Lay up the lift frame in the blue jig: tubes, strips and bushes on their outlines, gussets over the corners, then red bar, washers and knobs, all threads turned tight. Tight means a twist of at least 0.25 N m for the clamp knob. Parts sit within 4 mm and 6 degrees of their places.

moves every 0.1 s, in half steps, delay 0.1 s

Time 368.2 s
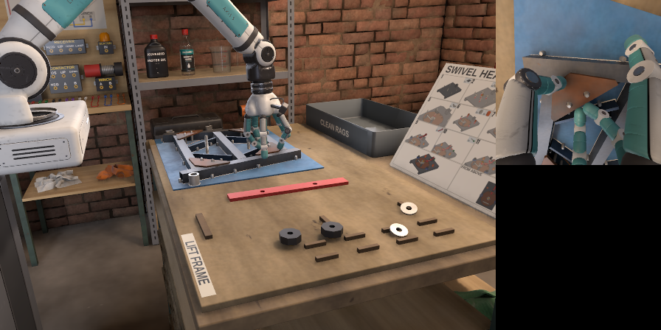C520 R512590532505600499407505537035t500461645i597468640m510516643r491516643l398467639e442462490

Rt500498502i509497493m509511502r491511502
Ri507498494m504505501r496505501
R498502498t500498501l496499496
Ri502499498l497499497
R498498498t500498501
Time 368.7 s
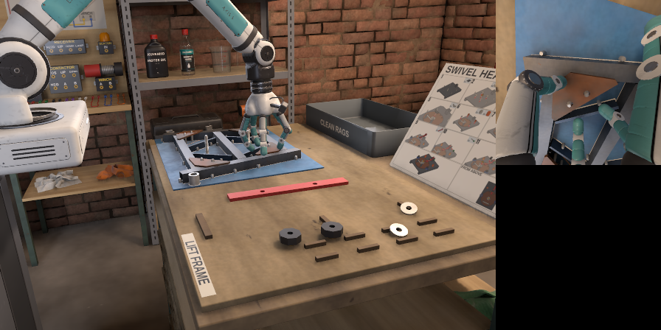C520 R512589532505600499407505537066t500460647i612464630m524533647r476533647l390464632e442462491

R498480498
R500462492500502502500t500498501
R504460468500514502500t500500499
R509472445502524500500t500501499
R511482431502528500500
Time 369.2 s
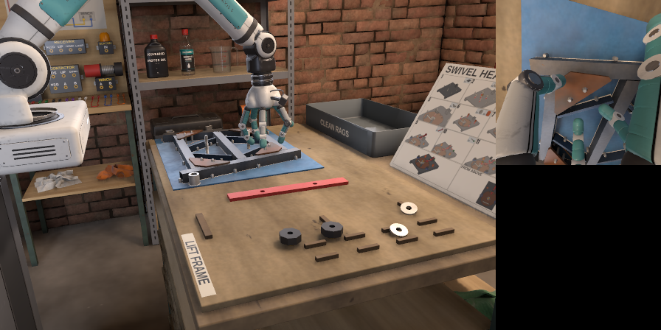C520 R513583528504600498410504544067t500458647i613463629m524533647r475534647l388464629e440458486

R512488427502530502500
R514492427502532502500
R514496425502534500500
R513498421500534500500
R513496419500534502500
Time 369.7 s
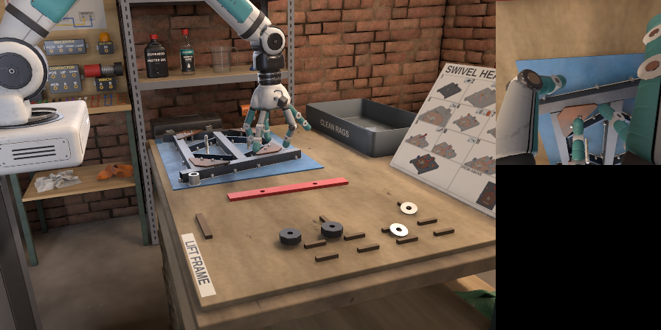C520 R516581510502600499425502567067t500459647i613463629m524533647r475534647l388464629e441456479

R513498419502534502500
R513500421500534500500
R513504423500532500500
R512506425500530502500
R512512429500530502500
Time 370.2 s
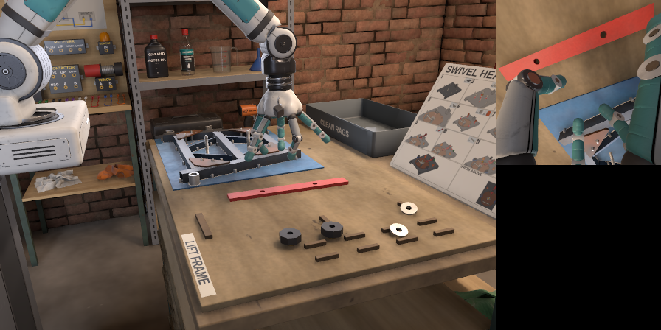C520 R520581489501600500451501587067t500459647i613463629m524533647r475534647l388464629e442455470

R512516435500528500500
R510522449500522500500
R504526466500514500500
R501518484500506500500
hold
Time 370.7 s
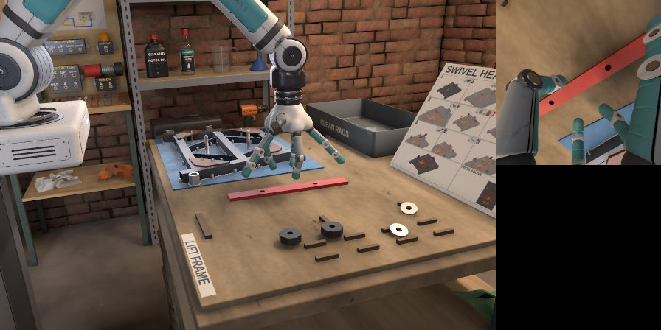C520 R523587473500600500472500596067t500459647i613463629m524533647r475534647l388464629e447458463

hold
hold
hold
R498502502t500502500m499498500r501498500
R498508502500502500500t500505500m497496500r503496500
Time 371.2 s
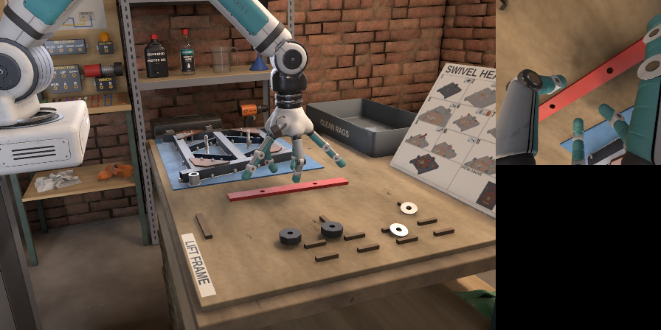C520 R524588473500600500472500596067t500459647i613463629m524533647r476534647l388464629e447458463

R496514501t500505500m497496500r503496500
R496520501t500505500m497496500r503496500
R498528502t500505500m497496500r503496500
R500536500t500501500m499499500r501499500
R498534498t500508497i498501502m495494497r505494497l502500502
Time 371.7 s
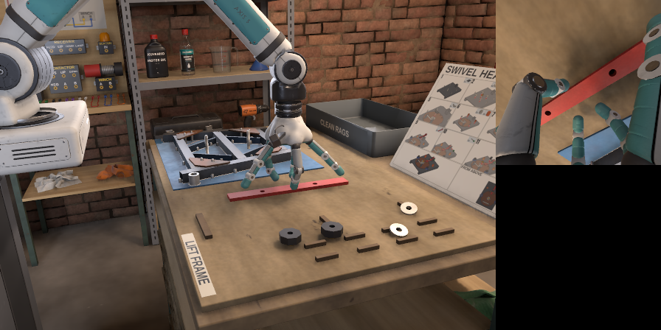C520 R523595474500600500473500596052t500466647i613463629m520527647r480528647l388464629e451461464

R498524498t500501500i501500500m499499500r501499500l499500500
R496514497t500505499i500500501m497496499r502496499l501500500
Rt500511496i496502504m493491497r506490497l502501502
Rt500520490i494502505m489485492r511484492l505502504
Rt500518491i492503507m490486493l506502505
